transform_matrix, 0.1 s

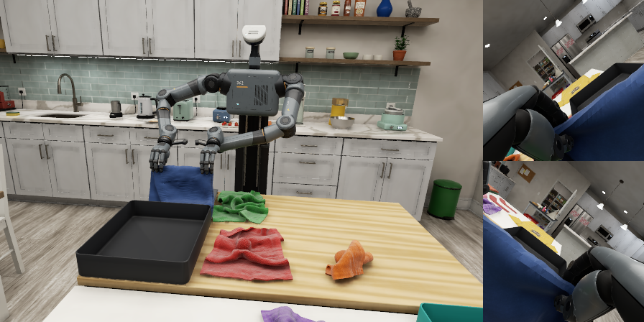R 543 -365 965, 43 1 -90, 90 2 43, 4, tips 18 42 121, 25 62 124, 6 62 125, -13 57 121. L 546 -164 973, 46 2 -89, -89 -2 -46, 5, tips 17 -40 122, 25 -61 125, 6 -62 125, -13 -56 122. Base. Camera 1773 114 1388, -96 -9 -28, -11 99 3
right matrix: -0.025 0.903 0.428 0.543 1.000 0.023 0.011 -0.365 0.000 0.428 -0.904 0.965; gripper: 0.004; thumb: 0.018 0.042 0.121; index: 0.025 0.062 0.124; middle: 0.006 0.062 0.125; ring: -0.013 0.057 0.121
left matrix: 0.030 -0.888 0.459 0.546 -1.000 -0.023 0.021 -0.164 -0.008 -0.459 -0.888 0.973; gripper: 0.005; thumb: 0.017 -0.040 0.122; index: 0.025 -0.061 0.125; middle: 0.006 -0.062 0.125; ring: -0.013 -0.056 0.122
base: 0.000 0.000 0.000

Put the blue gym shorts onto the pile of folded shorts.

right matrix: -0.025 0.898 0.439 0.528 1.000 0.024 0.009 -0.365 -0.003 0.439 -0.899 0.956; gripper: 0.000; thumb: 0.021 0.066 0.108; index: 0.023 0.044 0.117; middle: 0.006 0.053 0.121; ring: -0.014 0.056 0.121
left matrix: 0.030 -0.885 0.465 0.531 -0.999 -0.021 0.025 -0.164 -0.013 -0.465 -0.885 0.963; gripper: 0.000; thumb: 0.021 -0.067 0.109; index: 0.023 -0.042 0.117; middle: 0.006 -0.052 0.120; ring: -0.013 -0.055 0.121
